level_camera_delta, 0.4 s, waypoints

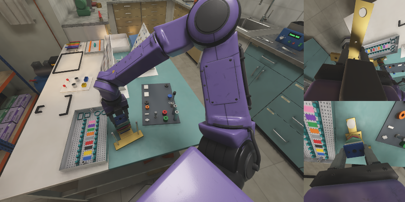R -151 481 315, 0 100 -1, 87 0 50, 55. L -546 284 78, 0 100 0, 33 0 94, 34. Base. Head -40 49. Camera 600, 0 75 66, 100 0 0

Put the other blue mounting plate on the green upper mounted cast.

R501500500500500500510 L500499500500500500492 B500500500 E500500
